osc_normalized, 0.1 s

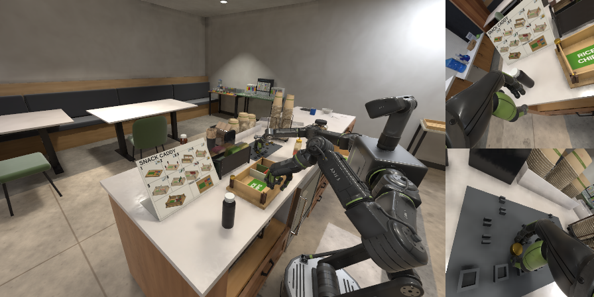R 624 -485 221, -1 0 -100, 64 -77 0, 30, tips 15 23 124, 24 68 126, 6 69 126, -10 40 66, -22 39 60. L 425 284 453, 0 0 -100, -100 1 0, 21, tips 15 -29 124, 24 -64 125, 6 -65 125, -10 -40 66, -21 -40 60. Base. Camera 430 922 888, 30 -85 -43, -93 -35 4

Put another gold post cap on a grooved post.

[0.000, 0.000, 0.000, 0.000, 0.000, 0.000, 0.78, 0.000, 0.000, 0.000, 0.000, -0.009, 0.000, 0.000, -0.010, 0.001, 0.000, 0.000, 0.000, 0.000, 0.000, 0.000, 0.000, 0.000, 0.000, 0.000, 0.000, 0.000, 0.57, 0.000, 0.000, 0.000, 0.000, 0.000, 0.000, 0.000, 0.000, 0.000, 0.000, 0.000, 0.000, 0.000, 0.000, 0.000, 0.000, 0.000, 0.000]
